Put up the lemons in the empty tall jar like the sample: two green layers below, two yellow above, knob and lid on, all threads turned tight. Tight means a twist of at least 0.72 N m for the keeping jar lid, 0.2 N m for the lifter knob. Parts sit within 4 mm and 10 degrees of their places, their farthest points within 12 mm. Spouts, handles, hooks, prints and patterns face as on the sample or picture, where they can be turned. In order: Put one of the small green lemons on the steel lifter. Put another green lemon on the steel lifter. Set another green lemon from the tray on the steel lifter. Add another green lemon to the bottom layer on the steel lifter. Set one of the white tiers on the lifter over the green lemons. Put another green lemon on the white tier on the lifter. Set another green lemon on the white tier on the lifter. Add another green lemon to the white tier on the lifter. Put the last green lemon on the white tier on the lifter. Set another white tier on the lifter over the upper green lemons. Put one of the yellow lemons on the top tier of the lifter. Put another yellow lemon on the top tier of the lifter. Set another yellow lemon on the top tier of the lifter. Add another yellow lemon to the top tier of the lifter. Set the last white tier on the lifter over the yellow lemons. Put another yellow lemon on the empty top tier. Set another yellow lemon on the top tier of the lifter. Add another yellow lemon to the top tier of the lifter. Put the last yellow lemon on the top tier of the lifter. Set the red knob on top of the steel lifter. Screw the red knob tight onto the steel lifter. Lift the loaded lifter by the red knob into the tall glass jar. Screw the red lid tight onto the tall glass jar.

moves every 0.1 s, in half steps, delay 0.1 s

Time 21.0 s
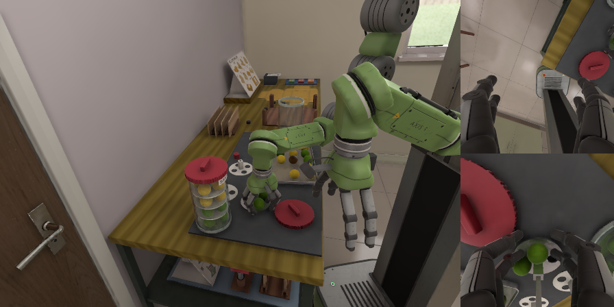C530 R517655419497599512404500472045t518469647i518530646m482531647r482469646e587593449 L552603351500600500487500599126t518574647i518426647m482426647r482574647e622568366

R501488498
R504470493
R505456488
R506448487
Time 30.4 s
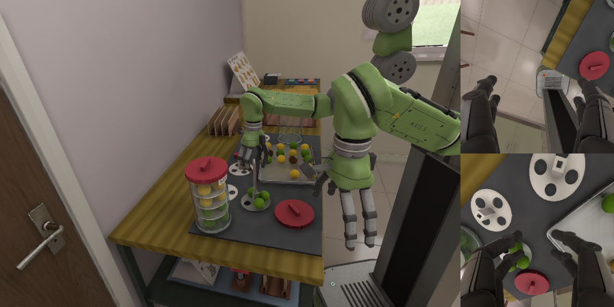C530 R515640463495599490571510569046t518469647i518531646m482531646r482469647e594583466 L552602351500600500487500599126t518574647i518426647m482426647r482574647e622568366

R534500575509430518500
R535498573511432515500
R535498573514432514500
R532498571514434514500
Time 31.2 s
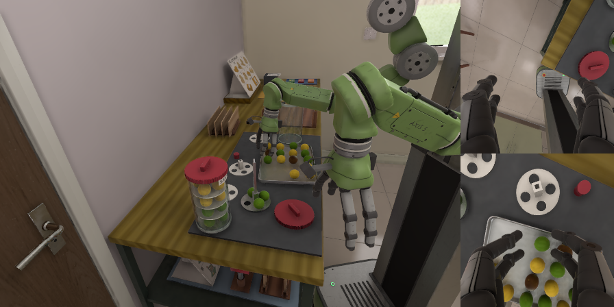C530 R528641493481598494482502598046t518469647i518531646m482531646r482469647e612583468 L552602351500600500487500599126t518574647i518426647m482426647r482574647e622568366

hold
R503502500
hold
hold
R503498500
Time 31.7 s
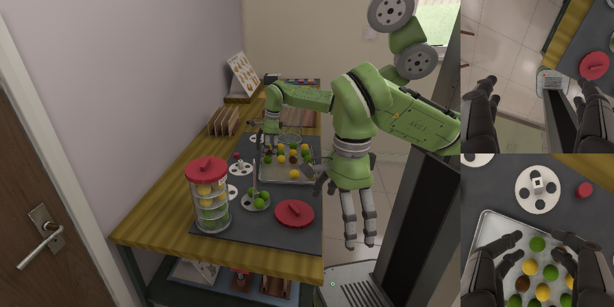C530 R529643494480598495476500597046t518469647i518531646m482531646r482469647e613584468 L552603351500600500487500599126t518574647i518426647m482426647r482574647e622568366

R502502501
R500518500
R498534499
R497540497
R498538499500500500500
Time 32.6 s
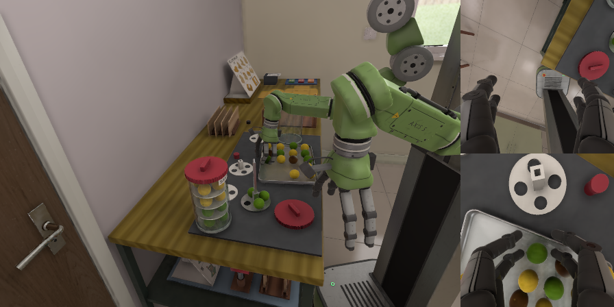C530 R528653494480598495476500597046t518469647i518531646m482531646r482469647e612586468 L552603351500600500487500599126t518574647i518426647m482426647r482574647e622568366

Rt500503500i500498500m500498500r500503500
R501500498t500508500i500492500m500492500r500508500
Rt500501500i500498500m500498500r500502500
Rt500505499i500493499m500493499r500508499
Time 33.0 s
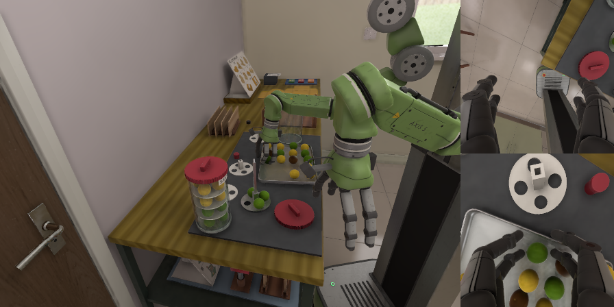C530 R528653494480598495476500597041t518472647i518529646m482529646r482471647e612586468 L552602351500600500487500599126t518574647i518426647m482426647r482574647e622568366

Rt500504500i500497500m500497500r500504500
Ri500496500m500496500r500505500
Rt500504501i500497501m500501501r500499500
Rt500501500i500498500m500496500r500504499
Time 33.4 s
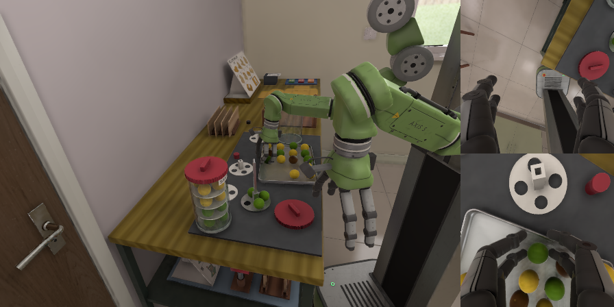C530 R528653494480598495476500597031t518477646i518523646m482527647r482475647e612586468 L552602351500600500487500599126t518574647i518426647m482426647r482574647e622568366

Rt500504498i500493498m500491497r500510497
Rt500504498i500492497m500489497r500511497
R502496501t500506498i500491498m500487497r500513497
R502488501
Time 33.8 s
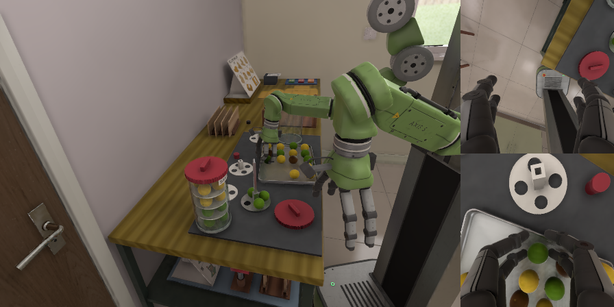C530 R528653494480598495476500597021t518481645i518518645m482526646r482475646e612586468 L552603351500600500487500599126t518574647i518426647m482426647r482574647e622568366

R503470500
R503456500
R500452497t500495502i500508503m500494500r500504500
R496458492500502497500
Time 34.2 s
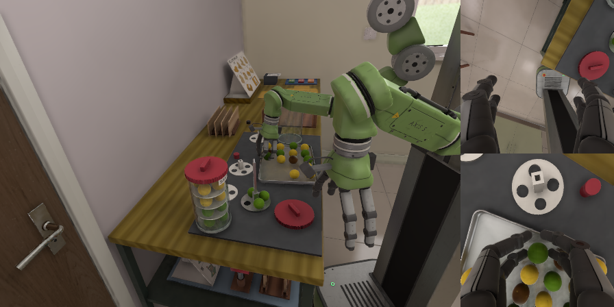C530 R528648494480598495476500597012t518485644i518512644m482525647r482476647e612585468 L552602351500600500487500599126t518574647i518426647m482426647r482574647e622568366

R483472473496502492500t500495502m500493499r500506499
R463484451492504488500m500492499r500507499
R437492435486506483500m500491498r500508498
R415494427482508477500m500490498r500509498
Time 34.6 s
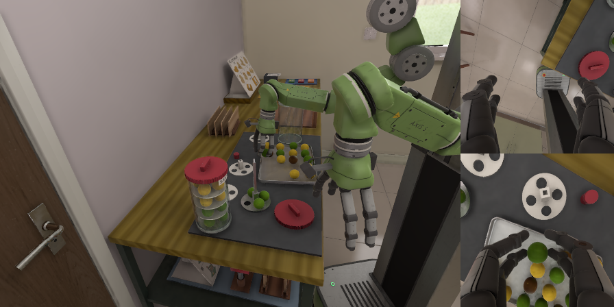C530 R524641488485599493478504597025t518480647i518520647m482525648r482475648e607583469 L552602351500600500487500599126t518574647i518426647m482426647r482574647e622568366

R408492420479508472500m500490497r500510498
R413490414479508472500m500489497r500511498
R435492399484506476500m500488497r500512497
R463494386487502481500m500488497r500513497
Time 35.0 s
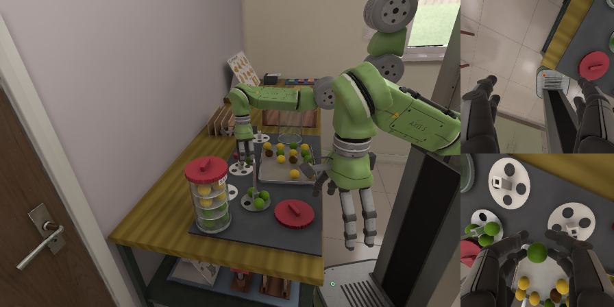C530 R505640471504598479486521597025t518479647i518520647m482524648r482475648e579576472 L552603351500600500487500599126t518574647i518426647m482426647r482574647e622568366

R485498378493498486500m500487496r500513496
R499502377498498490500r500514496
R504508386501496493500m500486496r500515496
R505512403501496496500m500485495r500515495
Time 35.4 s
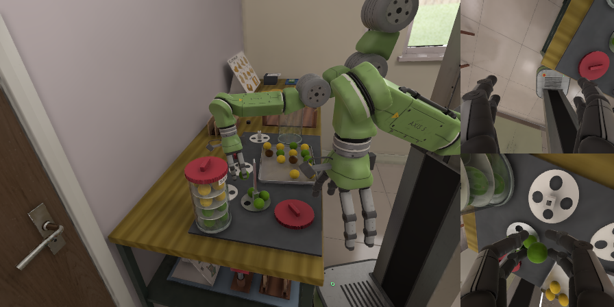C530 R500640444516595474489528596025t518479647i518520647m482524648r482475648e567572464 L552602351500600500487500599126t518574647i518426647m482426647r482574647e622568366

R507518435500498497500r500516495
R506524468m500484495r500517495
R506536489r500517494
R507546501500500500500m500483494r500518494
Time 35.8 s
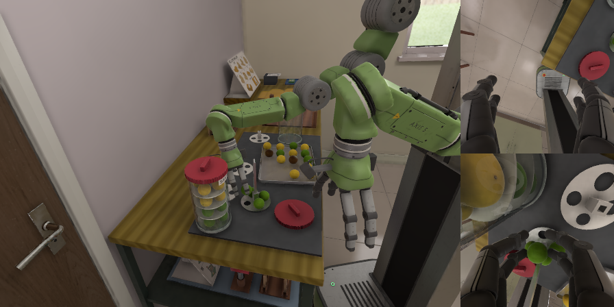C530 R500644429520595476488527596025t518479647i518520647m482524647r482475648e564572457 L552603351500600500487500599126t518574647i518426647m482426647r482574647e622568366

R506544502
R504538501m500482494r500519494
R504522501m500481494r500520493
Rm500481493
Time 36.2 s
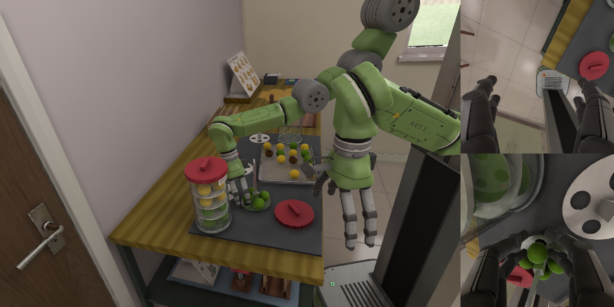C530 R501654429520595476488527596025t518479647i518520647m482524647r482476647e562574456 L552602351500600500487500599126t518574647i518426647m482426647r482574647e622568366

R504502501m500480493r500521492
hold
Rm500479493r500522492
Rt500497500i500504500m500482493r500519493
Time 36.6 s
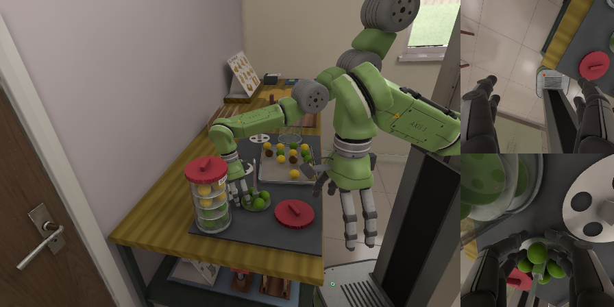C530 R501655429520595476488527596025t518479647i518520647m482524647r482476647e562574456 L552603351500600500487500599126t518574647i518426647m482426647r482574647e622568366

Rt500491500i500509500m500488495r500513494
Rt500490500i500510500m500491495r500510494
Rm500492496r500509495
Rm500493496r500508496
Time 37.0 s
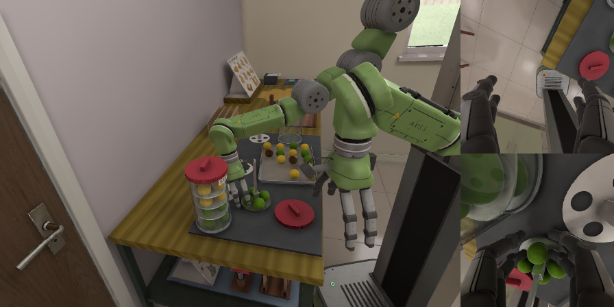C530 R501655429520595476488527596039t518472647i518527647m482524646r482476646e562574456 L552603351500600500487500599126t518574647i518426647m482426647r482574647e622568366

Rm500494497r500507497
Rm500495498r500506498
Rm500496499r500504499
Rm500497500r500503500
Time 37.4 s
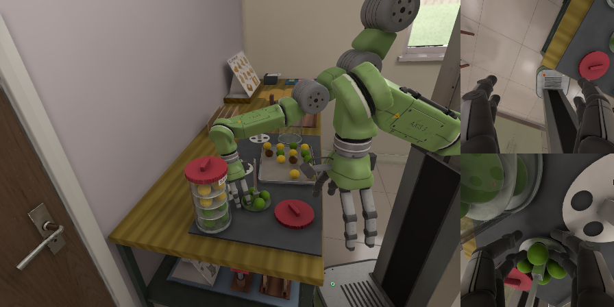C530 R501655429520595476488527596045t518469647i518530647m482526644r482476644e563574457 L552603351500600500487500599126t518574647i518426647m482426647r482574647e622568366

Rm500498500r500502501
Rm500498500r500501501
Rm500499501r500500501
Rm500500501r500499501
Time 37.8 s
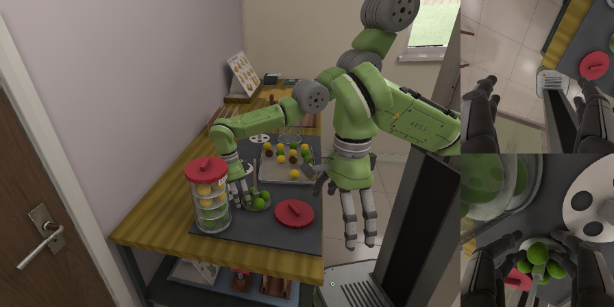C530 R501655429520595476488527596046t518469647i518530647m482526645r482474645e563574457 L552603351500600500487500599126t518574647i518426647m482426647r482574647e622568366

Rm500501501r500499501
Rm500502501r500498501
Rm500503501r500498500
Rm500504501r500497500
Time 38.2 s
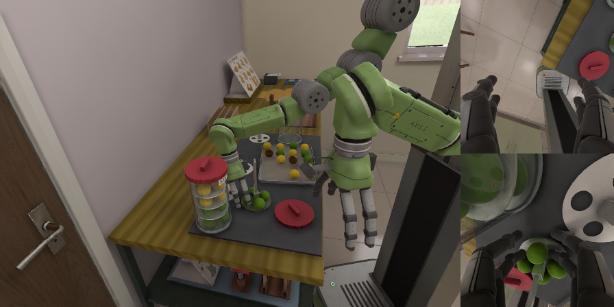C530 R501655429520595476488527596046t518469647i518530647m482527646r482472647e562574456 L552603351500600500487500599126t518574647i518426647m482426647r482574647e622568366

Rm500505501r500497500
hold
Rm500506501
hold
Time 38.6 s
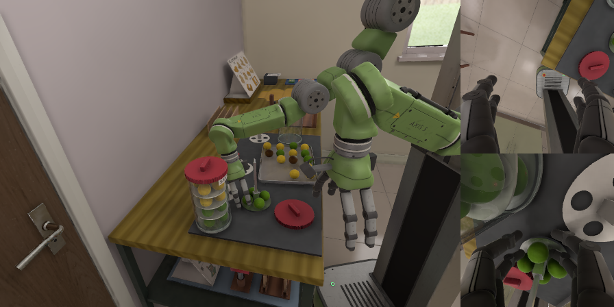C530 R501655429520595476488527596046t518469647i518530647m482528646r482469647e562574456 L552602351500600500487500599126t518574647i518426647m482426647r482574647e622568366

Rm500506501
Rm500506501
Rm500506501
Rm500506501
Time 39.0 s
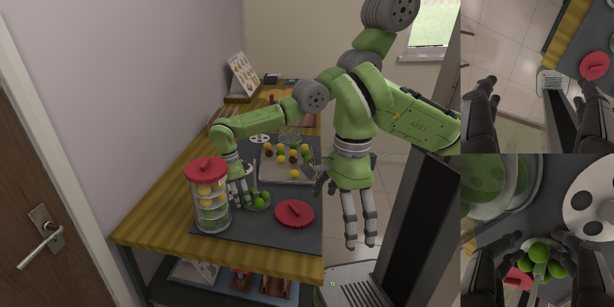C530 R501655429520595476488527596046t518469647i518530647m482530646r482469647e562574456 L552603351500600500487500599126t518574647i518426647m482426647r482574647e622568366

Rm500506501
R502496501m500506501
R502480501
R500460500
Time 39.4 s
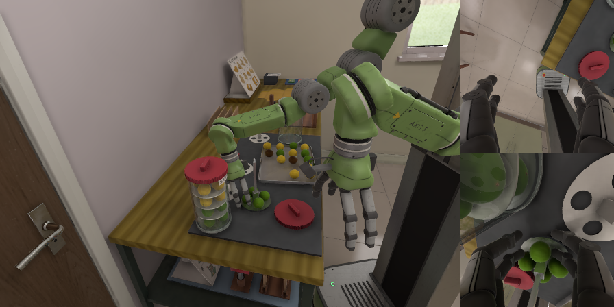C530 R501654429520595476489527596046t518469647i518530647m482534647r482469647e562574456 L552603351500600500487500599126t518574647i518426647m482426647r482574647e622568366

R498446499m500498500
R497444503m500496500
R497458516499502502500
R497470534497504503500
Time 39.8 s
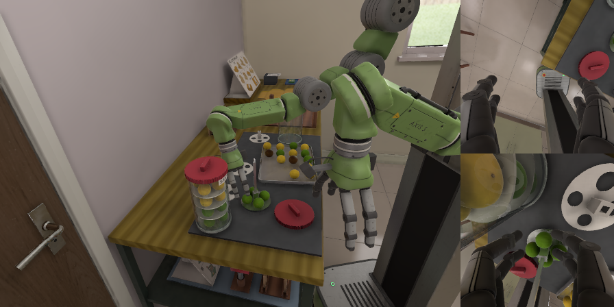C530 R500643430519595475488527596046t518469647i518530647m482533647r482469647e564572457 L552602351500600500487500599126t518574647i518426647m482426647r482574647e622568366

R499478567495508506500
R500482597495512509500
R506484612497514513500
R512484617500516516500
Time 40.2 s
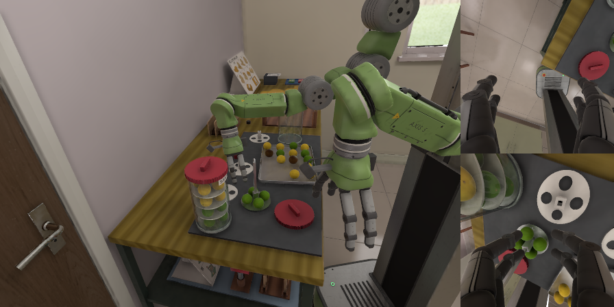C530 R500639446511595471494530595046t518469647i518530647m482532647r482469647e569574464 L552603351500600500487500599126t518574647i518426647m482426647r482574647e622568366

R520484610503518518500
R523482594506520524500
R523484566514520527500
R517484535518518531500
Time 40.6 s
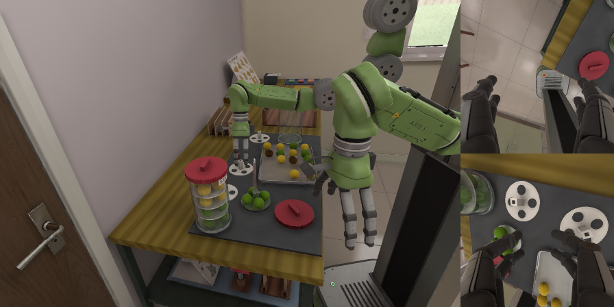C530 R503635469491596474503527596046t518469647i518530647m482532647r482469647e582579471 L552602351500600500487500599126t518574647i518426647m482426647r482574647e622568366

R504484495522516534500
R488488464525514536500
R467496436525510536500
R450504419522506536500
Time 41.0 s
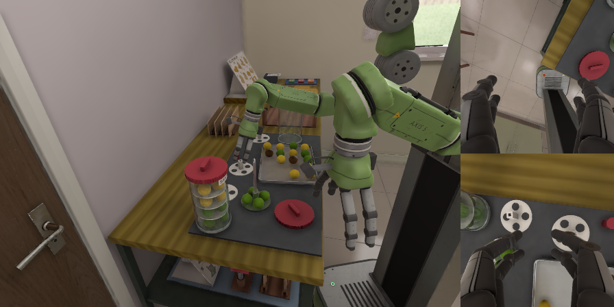C530 R501633467465593493509511599046t518469647i518531647m482532647r482469647e598585468 L552602351500600500487500599126t518574647i518426647m482426647r482574647e622568366

R439516418517502533500
R436524426514500527500
R452526452509500518500
R472524474504500511500
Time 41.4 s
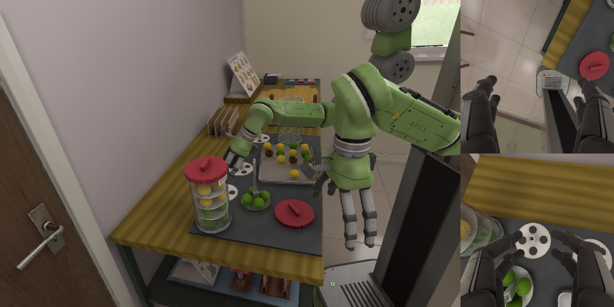C530 R488636450446584505510501600046t518469647i518531647m482532647r482469647e598589462 L552603351500600500487500599126t518574647i518426647m482426647r482574647e622568366

R488516490
hold
hold
hold
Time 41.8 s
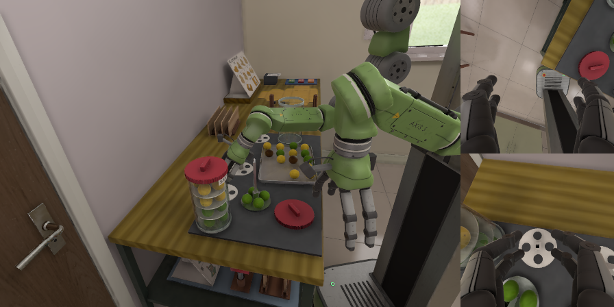C530 R485639448443582506510500600046t518469647i518531647m482532647r482469647e596589461 L552602351500600500487500599126t518574647i518426647m482426647r482574647e622568366

R502500501500498500500
hold
hold
hold
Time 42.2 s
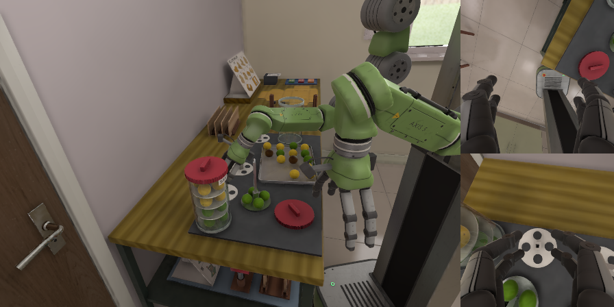C530 R485639448443582505509500600046t518469647i518531647m482532647r482469647e596589461 L552603351500600500487500599126t518574647i518426647m482426647r482574647e622568366

R497510500t500503500i500496500m500496500r500503500
R494522501t500505500i500494500m500494500r500505500
R492532501t500505500
R487534503t500502500i500497499m500496499
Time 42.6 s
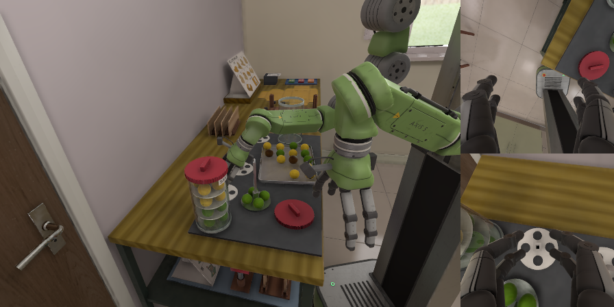C530 R484642448443582505509500600039t518472647i518527647m482528647r482472647e595590461 L552602351500600500487500599126t518574647i518426647m482426647r482574647e622568366

R490532502t500506499i500492498m500491498r500508499
R493524499t500502499i500498499m500497499r500502499
R497512500t500501500i500501500m500500501r500501500
Rm500503501r500498501
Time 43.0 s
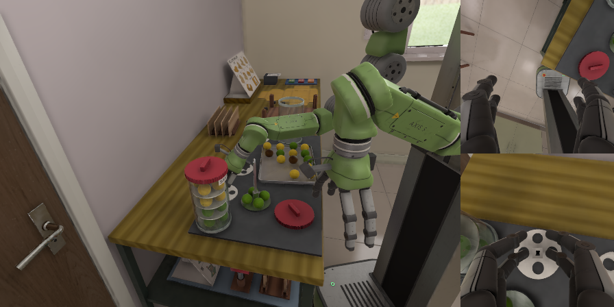C530 R481649449443582505509500600029t518477646i518522646m482522646r482477646e593590461 L552603351500600500487500599126t518574647i518426647m482426647r482574647e622568366

hold
Ri500501501
Rt500502500i500498501m500496500r500503500
R503500500t500508500i500492500m500491500r500509500
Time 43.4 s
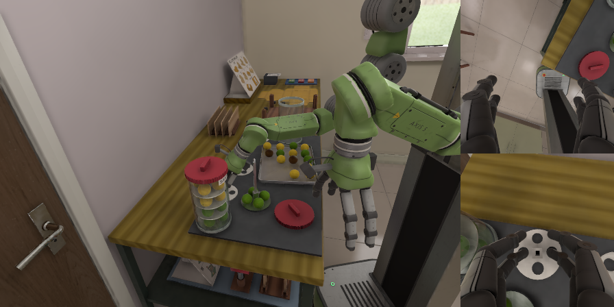C530 R481649449443582505509500600034t518475646i518525646m482525647r482475647e592590461 L552602351500600500487500599126t518574647i518426647m482426647r482574647e622568366

R502502501t500506500i500494500m500495500r500506500
Rt500505499i500492498m500492498r500508498
Rt500501500i500498500m500497500r500502500
R501498498t500504500i500496500m500495500r500504500
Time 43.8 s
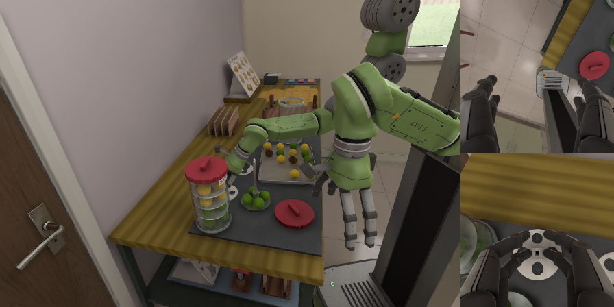C530 R481649449443582505509500600019t518482646i518517646m482517646r482483646e592590461 L552603351500600500487500599126t518574647i518426647m482426647r482574647e622568366

Ri500497501
Rt500502500i500499500m500499500r500501500
Rt500504498i500492497m500490496r500510496
Rt500510495i500484492m500481491r500518491
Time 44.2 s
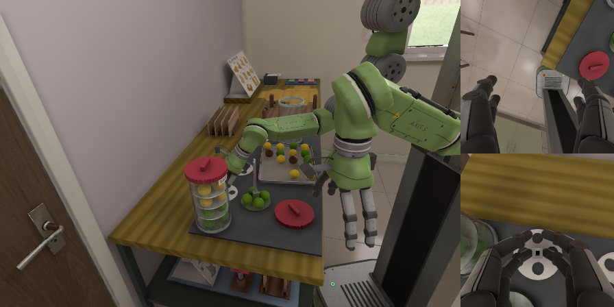C530 R481649449443582505509500600014t518485646i518515646m482516647r482484647e592590461 L552602351500600500487500599126t518574647i518426647m482426647r482574647e622568366

R502498501t500513494i500480490m500477489r500523489
R502494501t500510495m500477489r500523489
R503488500t500504498i500494497m500481491r500519492
R503470500t500497501i500503502m500491497r500509497
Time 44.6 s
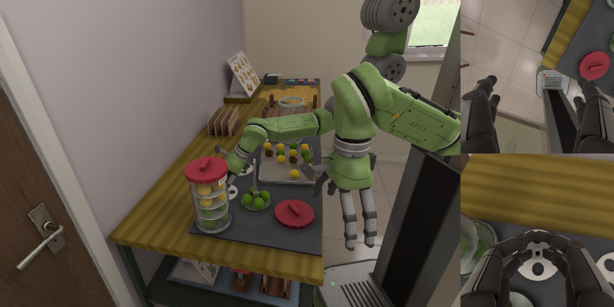C530 R481649449443582505509500600000t518492643i518504641m482514646r482486646e592590461 L552603351500600500487500599126t518574647i518426647m482426647r482574647e622568366

R504450501t500493503i500510504m500497499r500503499
R510428501498500499500
R520410498497500495500t500498500i500503501m500492497r500507497
R529392496495498493500t500507497i500490496m500483493r500517493
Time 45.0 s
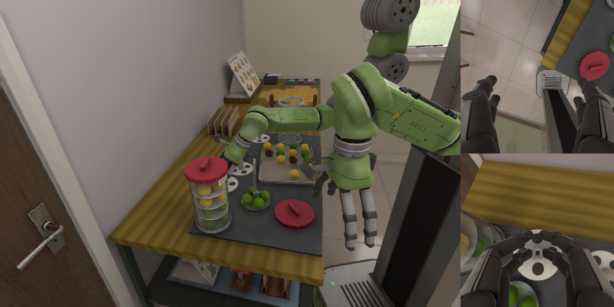C530 R482636449443582504509501600010t518486645i518512645m482515646r482485646e594589461 L552603351500600500487500599126t518574647i518426647m482426647r482574647e622568366

R535382493492496494500t500513494i500481491m500476488r500524489
R538380485492492494500r500523489
R540382476497488495500i500490495
R548396464500482497500t500501500i500499499m500485494r500514494
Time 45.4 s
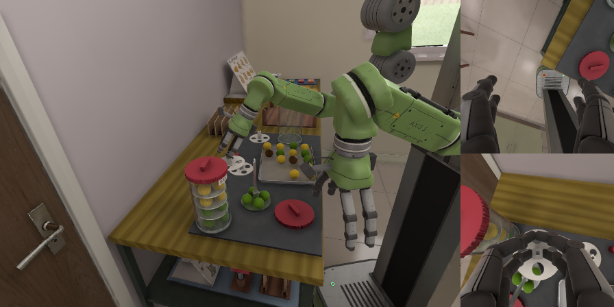C530 R490611446447584498505505600000t518492643i518503641m482514646r482486646e595584461 L552602351500600500487500599126t518574647i518426647m482426647r482574647e622568366

R560414453502476501500t500493503i500509504m500496499r500504499
R572448448506472505500t500492502i500510503m500497499r500503499
R578482450506474508500t500494502i500508503m500496499
R563510464505482507500t500503498i500496498m500487495r500512495
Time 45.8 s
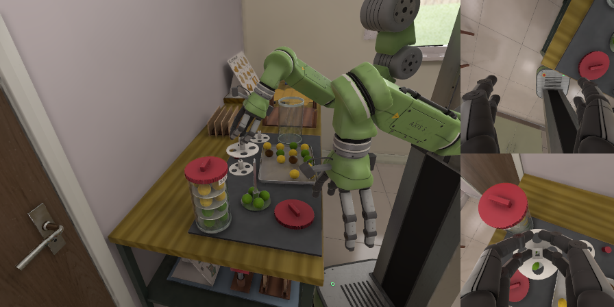C530 R503596436445583491487502599009t518486645i518511644m482515646r482485646e601580461 L552603351500600500487500599126t518574647i518426647m482426647r482574647e622568366

R542524481505488504500t500512495i500484493m500478490r500521490
R519518493502494501500t500513494i500482491m500476488r500524489
Rt500509496r500523489
Rt500504499i500494498m500481492r500519492
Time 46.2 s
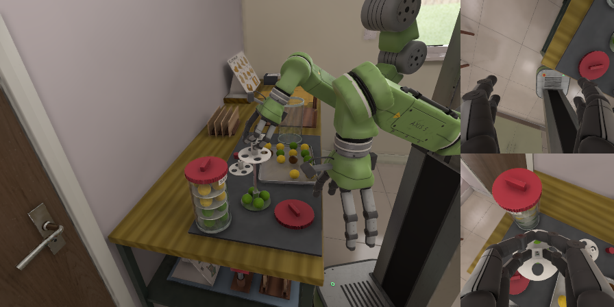C530 R511599432444582488479500598000t518492642i518504641m482513646r482486646e611583463 L552602351500600500487500599126t518574647i518426647m482426647r482574647e622568366

Rt500497502i500504502m500491497r500509497
Rt500492503i500510504m500497499r500503499
hold
R504502501t500500499i500501500m500490496r500510496
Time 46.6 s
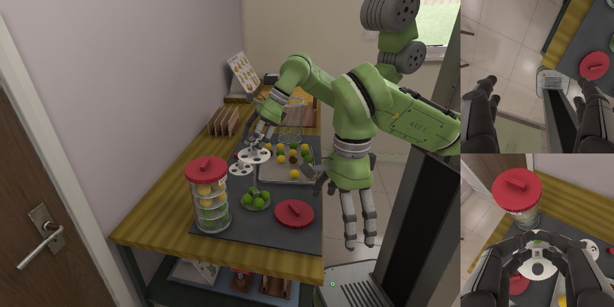C530 R511600432444582488479500598006t518487645i518509644m482514646r482485646e611583463 L552603351500600500487500599126t518574647i518426647m482426647r482574647e622568366

R503508500502502501500t500510496i500488494m500480491r500520492
R502514501502504501500t500513494i500482491m500476488r500524489
R502518501t500510496i500486493m500477489
R502520501t500502500i500496499m500482493r500517493
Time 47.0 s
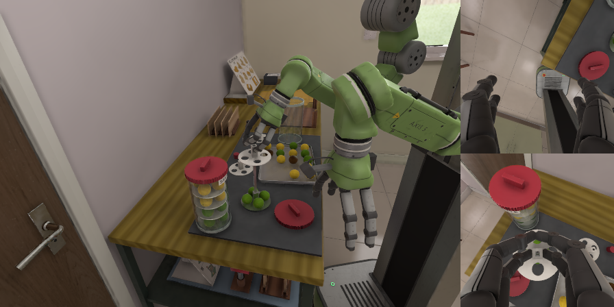C530 R511602432443582490481499598000t518492642i518504641m482514646r482486646e611583463 L552603351500600500487500599126t518574647i518426647m482426647r482574647e622568366

R503522500t500495502i500506503m500493497r500507498
R503522500t500492503i500510504m500497499r500503499
R502520501t500494502i500508503m500495499r500504499
R502518501t500503498i500496498m500486494r500514494
